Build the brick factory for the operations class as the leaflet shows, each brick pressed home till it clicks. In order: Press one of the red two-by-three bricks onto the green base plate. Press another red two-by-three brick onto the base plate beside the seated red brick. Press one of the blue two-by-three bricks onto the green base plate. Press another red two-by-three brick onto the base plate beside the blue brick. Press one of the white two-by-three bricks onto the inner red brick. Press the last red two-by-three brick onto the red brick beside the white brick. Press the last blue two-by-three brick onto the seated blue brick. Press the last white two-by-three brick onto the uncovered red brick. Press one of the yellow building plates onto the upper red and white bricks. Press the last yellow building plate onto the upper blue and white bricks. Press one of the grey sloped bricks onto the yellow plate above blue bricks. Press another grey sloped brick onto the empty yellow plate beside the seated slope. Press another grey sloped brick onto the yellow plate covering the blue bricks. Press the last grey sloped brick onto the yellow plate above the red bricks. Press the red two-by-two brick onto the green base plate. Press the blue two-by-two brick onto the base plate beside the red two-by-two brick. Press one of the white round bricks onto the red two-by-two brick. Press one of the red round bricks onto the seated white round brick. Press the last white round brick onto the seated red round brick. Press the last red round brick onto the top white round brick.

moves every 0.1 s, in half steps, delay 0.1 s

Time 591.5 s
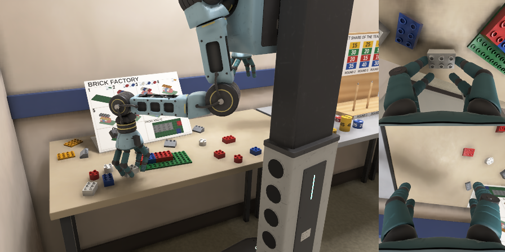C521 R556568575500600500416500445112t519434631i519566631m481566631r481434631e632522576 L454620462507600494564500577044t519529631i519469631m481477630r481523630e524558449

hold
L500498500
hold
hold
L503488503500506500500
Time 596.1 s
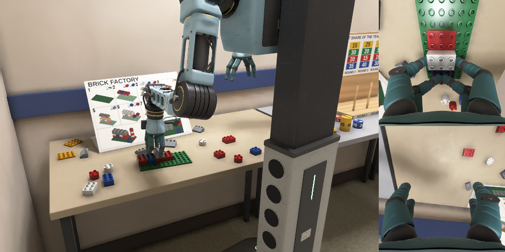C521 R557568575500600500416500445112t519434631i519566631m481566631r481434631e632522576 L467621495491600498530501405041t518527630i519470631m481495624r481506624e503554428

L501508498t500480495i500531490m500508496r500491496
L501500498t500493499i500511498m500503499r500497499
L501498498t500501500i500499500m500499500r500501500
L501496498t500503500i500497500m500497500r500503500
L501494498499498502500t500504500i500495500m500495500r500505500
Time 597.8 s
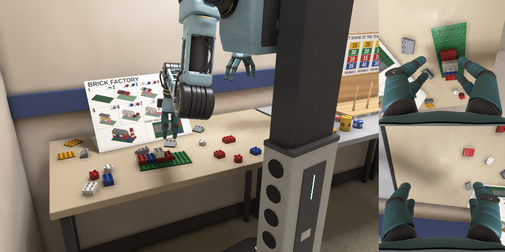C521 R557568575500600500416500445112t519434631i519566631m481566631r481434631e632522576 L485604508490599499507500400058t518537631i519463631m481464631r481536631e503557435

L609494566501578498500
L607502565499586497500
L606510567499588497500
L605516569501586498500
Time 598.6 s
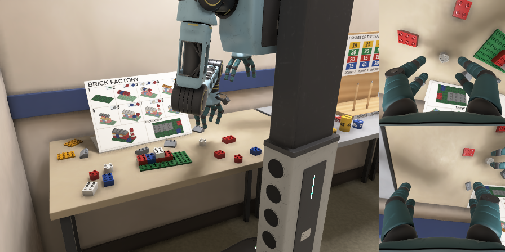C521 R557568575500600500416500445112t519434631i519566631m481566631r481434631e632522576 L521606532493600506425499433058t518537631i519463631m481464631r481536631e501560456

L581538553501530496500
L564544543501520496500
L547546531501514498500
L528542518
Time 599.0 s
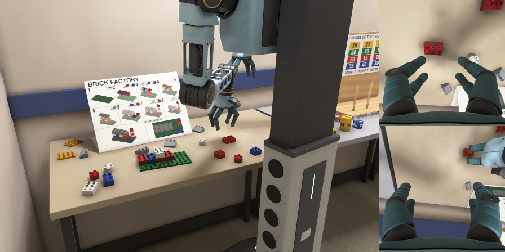C521 R557568575500600500416500445112t519434631i519566631m481566631r481434631e632522576 L536612542495600507413499451058t518537631i519463631m481464631r481536631e507559468

L513536506501504498500
L504522499
L501510498503502499500
hold
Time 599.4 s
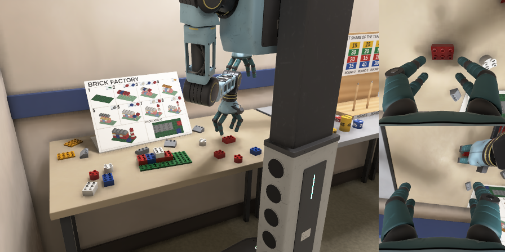C521 R557568575500600500416500445112t519434631i519566631m481566631r481434631e632522576 L539619545495600507411499454058t518537631i519463631m481464631r481536631e510558472

L499500497
hold
hold
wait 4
L497510495
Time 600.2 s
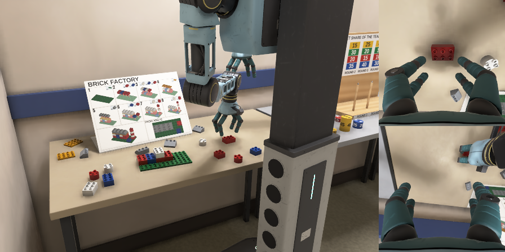C521 R557568575500600500416500445112t519434631i519566631m481566631r481434631e632522576 L539620545496600508411500455058t518537631i519463631m481464631r481536631e509558471

L496520492
L496528492
L497530495
L499524497
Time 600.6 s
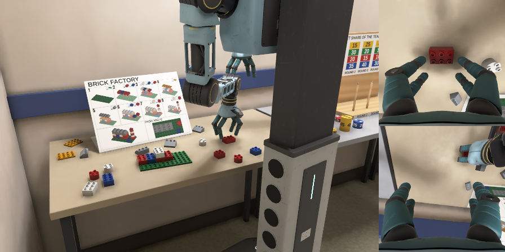C521 R557568575500600500416500445112t519434631i519566631m481566631r481434631e632522576 L539624544496600508411500455058t518537631i519463631m481464631r481536631e509558471

L500516500
L500508500
hold
hold
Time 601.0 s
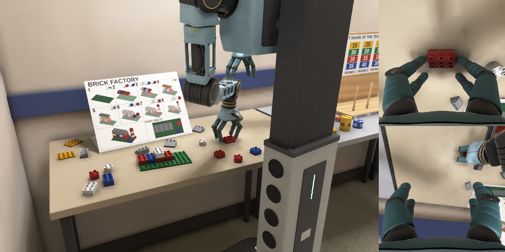C521 R557568575500600500416500445112t519434631i519566631m481566631r481434631e632522576 L539626544496600508411500455058t518537631i519463631m481464631r481536631e510558471

Lt500495499i500505500m500505500r500495500
Lt500495499
Lt500495500i500505500m500505500r500495500
Lt500495500i500505500m500505500r500495500
Lt500499500i500502500m500502500r500498500
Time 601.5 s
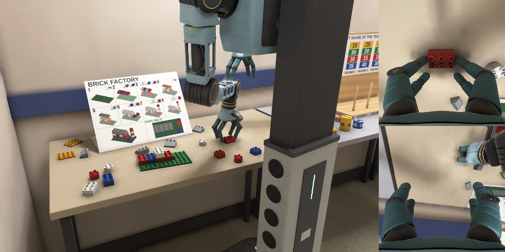C521 R557568575500600500416500445112t519434631i519566631m481566631r481434631e632522576 L539626544496600508411500455049t518532631i519467631m481468631r481532631e510558471

Lt500496499i500507499m500507499r500493499
Li500507499
L499494497t500495500i500507499m500506499r500494499
L499490497i500507499m500504500r500496500
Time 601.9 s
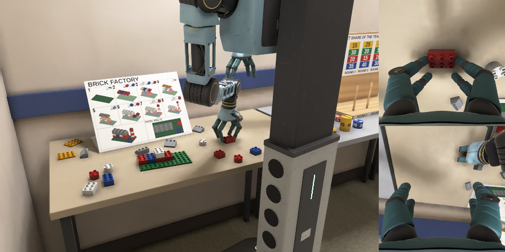C521 R557568575500600500416500445112t519434631i519566631m481566631r481434631e632522576 L539626544496600508411500455044t518530630i519469631m481473630r481527630e510558471

L499480497t500495500i500508499r500497500
L501474498
L501466498
L501464498498498499500
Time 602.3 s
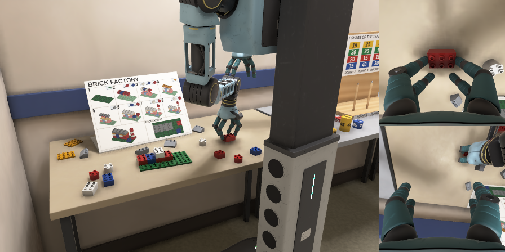C521 R557568575500600500416500445112t519434631i519566631m481566631r481434631e632522576 L539623544496600508411500455044t518529631i519470631m481477630r481523630e509558471

L499474497
hold
hold
hold
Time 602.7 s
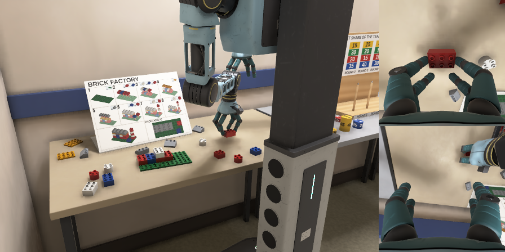C521 R557568575500600500416500445112t519434631i519566631m481566631r481434631e632522576 L539619544496600507411500454044t518529631i519470631m481477630r481522630e509558471

L493492489500504500500e500502487
L484484480500506500500e489504477
L472476465500512500500
L458470454500518500500
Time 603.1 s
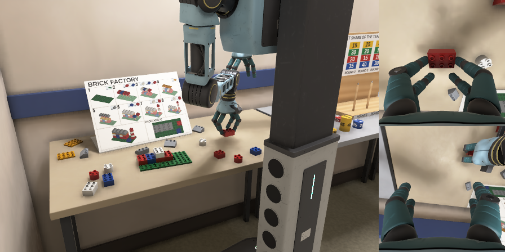C521 R557568575500600500416500445112t519434631i519566631m481566631r481434631e632522576 L537617542496600507410500456044t518529631i519470631m481477630r481522630e509559469

L444464441500532500500
L433460429500548500500
L425462422500570500500
L421466423499586502500
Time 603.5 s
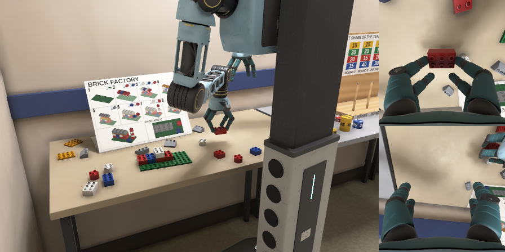C521 R557568575500600500416500445112t519434631i519566631m481566631r481434631e632522576 L527611532498600509403500477044t518529631i519470631m481477630r481522630e498559459

L421474429499596502500
L424482437499600502500
L425486441500600500500
L422490442498600499500
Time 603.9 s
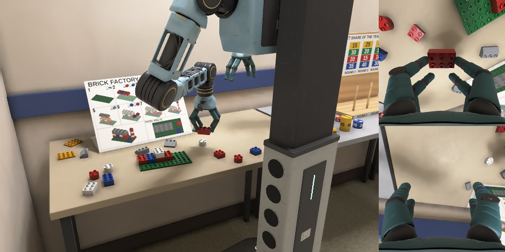C521 R556568575500600500416500445112t519434631i519566631m481566631r481434631e632522576 L514606520503600509406499534044t518529631i519470631m481477630r481522630e478552449

L416492442497598501500
L410494440499594502500e425420454
L410500442500580500500
L415506446500562500500
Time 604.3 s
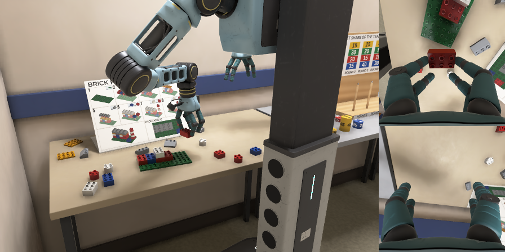C521 R556568575500600500416500445112t519434631i519566631m481566631r481434631e632522576 L499605510507600506442499581044t518529631i519470631m481477630r481522630e462539441

L429518455500544500500
L444530464500530500500
L462542475500518500500
L478548484499512502500
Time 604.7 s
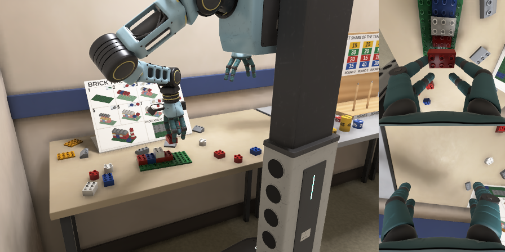C521 R556568575500600500416500445112t519434631i519566631m481566631r481434631e632522576 L486609502509600504466499594044t518529631i519470631m481477630r481522630e455528434

L490544492499508502500
L499536497
L501522498
hold
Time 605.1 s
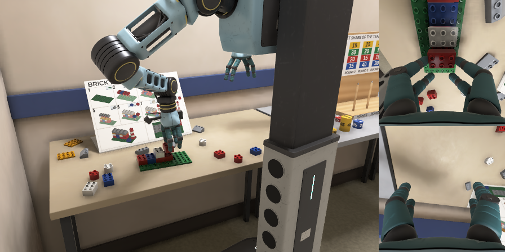C521 R556568575500600500416500445112t519434631i519566631m481566631r481434631e632522576 L484617501508600503470500595044t518529631i519470631m481477630r481522630e456530434

hold
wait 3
L502498501
L504498501
hold
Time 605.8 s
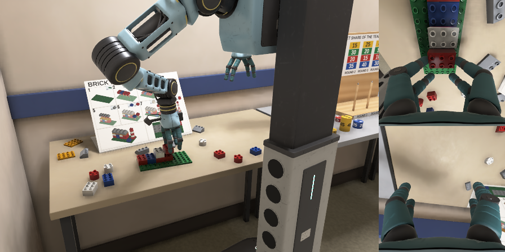C521 R556568575500600500416500445112t519434631i519566631m481566631r481434631e632522576 L484617501508600503470499595044t518529631i519470631m481477630r481522630e456530434

hold
hold
L496502501t500493498i500511498m500504499r500497499
L493504502t500485496i500522494m500515495r500486495
L494506500t500477493i500534488m500526489r500475489
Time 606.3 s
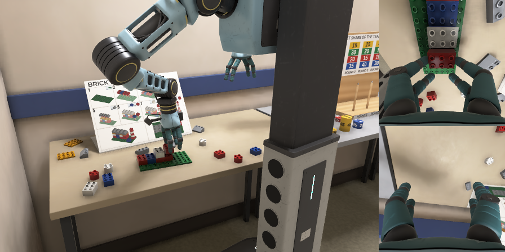C521 R556568575500600500416500445112t519434631i519566631m481566631r481434631e632522576 L484617501508600503470499595043t518529631i519470631m481479630r481521629e456530434

L496504499t500476492i500537485m500524488r500476488
L499504497t500474491i500540483m500517491r500482491
L499504497m500512494r500488494
L501506498
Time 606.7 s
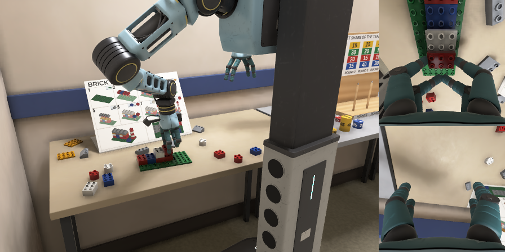C521 R556568575500600500416500445112t519434631i519566631m481566631r481434631e632522576 L483618501508600503470499595041t518527630i519470631m481495624r481506624e456530434

L501508498r500488494
L501508498
L501510498
L501512498
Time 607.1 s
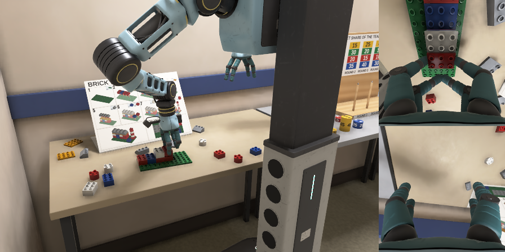C521 R556568575500600500416500445112t519434631i519566631m481566631r481434631e632522576 L483619501508600503470499595041t518527630i519470631m481495625r481506624e456530434

L501516498
L501522498
L501526498
hold
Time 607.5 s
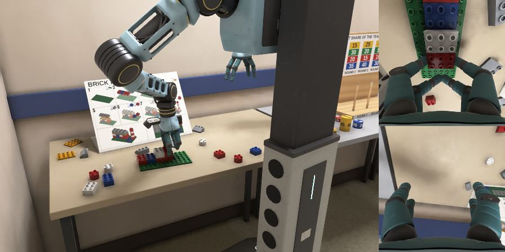C521 R557568575500600500416500445112t519434631i519566631m481566631r481434631e632522576 L483621501507600503470499595041t518527630i519470631m481495625r481506625e457531435

L501518496
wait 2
L501508496t500487497i500522495m500506497r500494497
L501500496t500499500i500499500m500501500r500501500
L501498496t500502500i500498500m500498500r500502500
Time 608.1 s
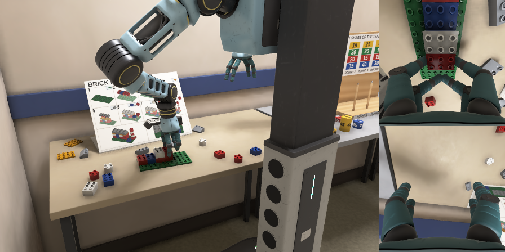C521 R557568575500600500416500445112t519434631i519566631m481566631r481434631e632522576 L483621501507600503470499595043t518527630i519469631m481494625r481506625e457532435

L501496496t500504500i500496500m500496500r500504500
L501494496t500510500i500491500m500482503r500517503
L501490496t500512501i500490500m500477505r500523505
L501480498t500506501i500496500m500478505r500522505
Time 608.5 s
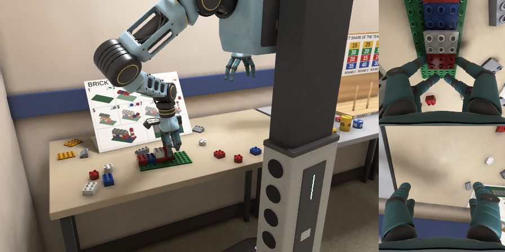C521 R556568575500600500416500445112t519434631i519566631m481566631r481434631e632522576 L483620501508600503470499595060t518537630i519461631m481480628r481520628e457531435

L500466500500496500500t500500501i500502500m500484503r500515503
L494448500500484500500r500509501
L487436500501466498500m500494501r500505501
L474430495501444498500m500497500
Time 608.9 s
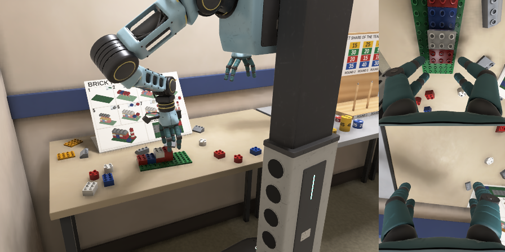C521 R556568575500600500416500445112t519434631i519566631m481566631r481434631e632522576 L482614501508600504465499594059t518537631i519462631m481466631r481534631e455528434

L463432496501424498500r500502500
L456442492501410498500
L454452491501402498500r500501500
L458464488503398499500
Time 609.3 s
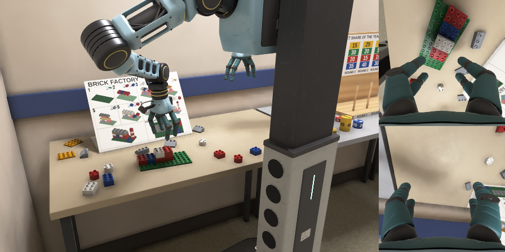C521 R556568575500600500416500445112t519434631i519566631m481566631r481434631e632522576 L476602500506600508426499568058t518537631i519462631m481463631r481537631e452520429

L462472487503396499500
L467478487502396501500
L469482485500396500500
L470486483500396500500
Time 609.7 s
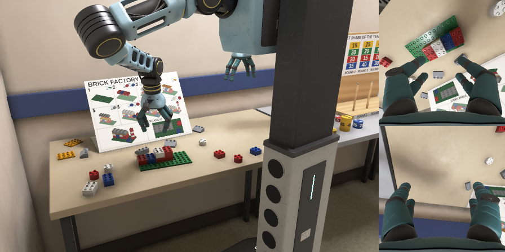C521 R556568575500600500416500445112t519434631i519566631m481566631r481434631e632522576 L469597498500599511400499510058t518537631i519462631m481463631r481537631e451512425

L472490482502396501500
L474494483502396501500
L476494483502396501500
L477498482502396501500
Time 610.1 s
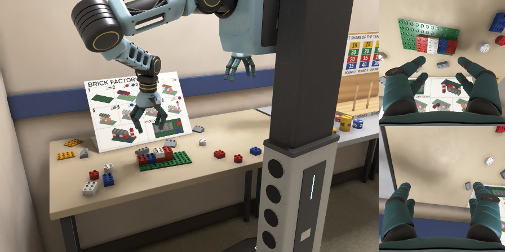C521 R556568575500600500416500445112t519434631i519566631m481566631r481434631e632522576 L463596496493599510415499448058t518537631i519462631m481463631r481537631e450508423

L477498482502398501500
L479500482501398503500
L479500482501396503500
L480500485501396503500
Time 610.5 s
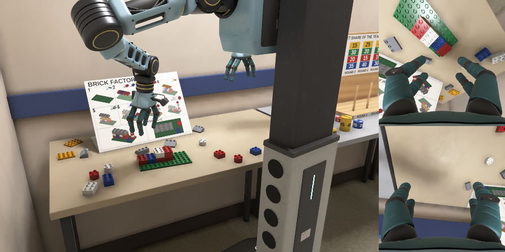C521 R556568575500600500416500445112t519434631i519566631m481566631r481434631e632522576 L459595492488599504462499407058t518537631i519462631m481463631r481537631e451508423

L480502483501396503500
L480502483499396502500
L481504481499396502500
L481504481499396502500
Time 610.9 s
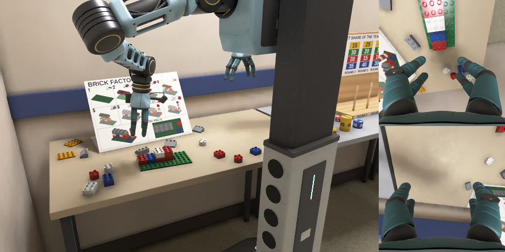C521 R556568575500600500416500445112t519434631i519566631m481566631r481434631e632522576 L455596489487599496526500403058t518537631i519462631m481463631r481537631e451510423

L481504481499398502500
L481504481499398502500
L481506481499396502500e509518497
L481508481497396501500e508516496
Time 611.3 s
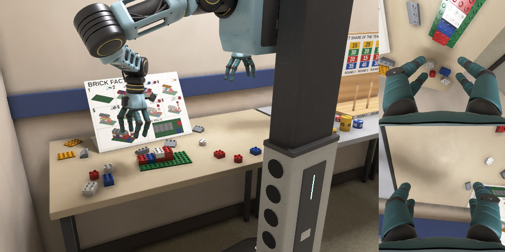C521 R556568575500600500416500445112t519434631i519566631m481566631r481434631e632522576 L451597486491599488579499438058t518537631i519462631m481463631r481537631e452511423

L482508479497396501500e508512496
L482508479497398501500
L480510477497398501500
L481512475497398501500
